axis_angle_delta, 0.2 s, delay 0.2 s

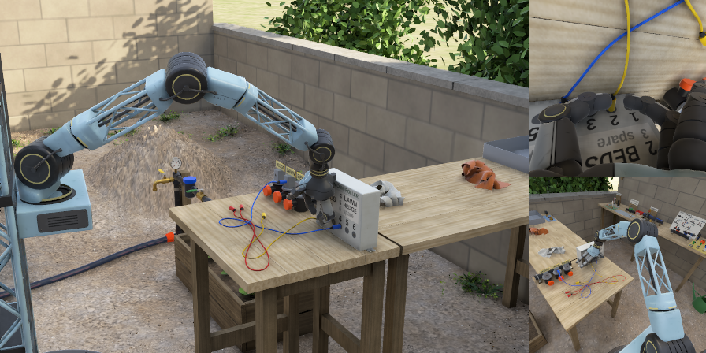R 889 -101 58, 10 30 -95, -21 94 27, 17, tips 0 -21 158, 30 121 160, 0 19 160, -30 124 157. Camera 84 -1986 883, 30 90 -32, 95 -32 0

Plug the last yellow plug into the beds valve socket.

position: -6.0 4.9 5.5; rotation: -0.21 -0.13 0.97 18.9; gripper: 1.7; thumb: 0.0 0.0 0.1; index: 0.0 0.3 -0.3; middle: 0.0 0.0 0.0; ring: 0.0 0.0 0.0
